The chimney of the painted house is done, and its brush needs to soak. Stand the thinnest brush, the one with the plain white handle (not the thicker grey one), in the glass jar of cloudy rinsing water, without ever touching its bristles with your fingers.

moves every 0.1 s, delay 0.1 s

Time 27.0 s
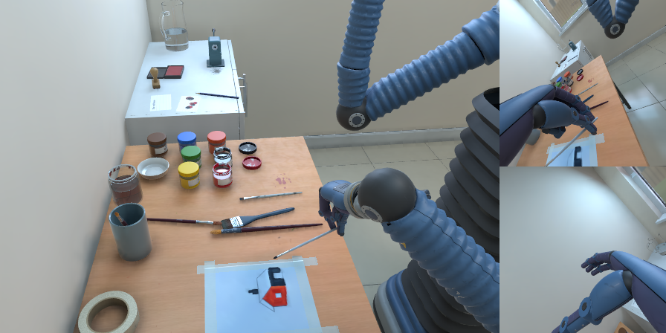C536 R529521519421496439439489579116t515473639i523611642m506611642r489611637e586649527 L545646398502598518544515412001t515468644i524452642m506452642r491465559e647660320

L462466518511487499500
L462468518511486499500
L462469519512486499500
L461470520512486499500e473501531
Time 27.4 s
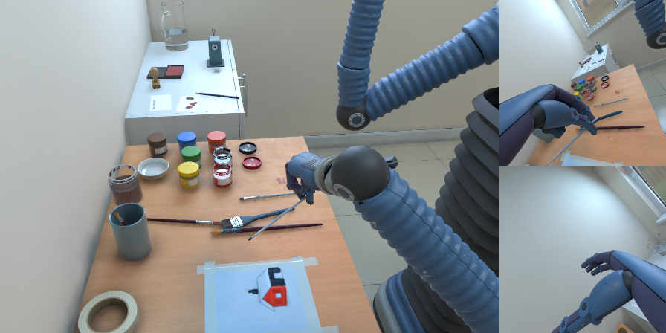C536 R529521519421496439439489579116t515473639i523611642m506611642r489611637e586649527 L528632407500594535562527426001t515468644i524452642m506452642r491465559e633659330

L461471520512486499500e473501532
L461473520512485499500e475500531
L460475519512485499500
L461476520512485499500
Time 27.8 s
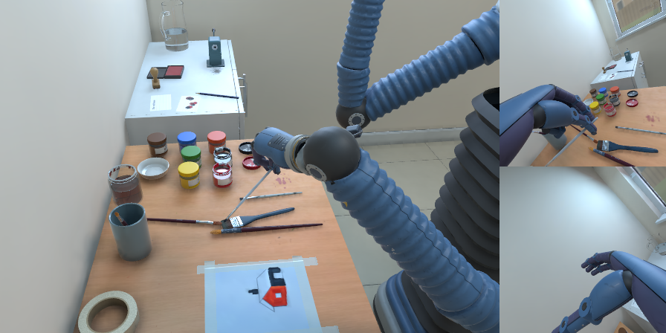C536 R529521519421496439439489579116t515473639i523611642m506611642r489611637e586649527 L510620417494586551576537447001t515468644i524452642m506452642r491465559e622659343

L461478520512485499500
L461481520512485499500
L461483520512485500500
L461486520512485499500e485496527
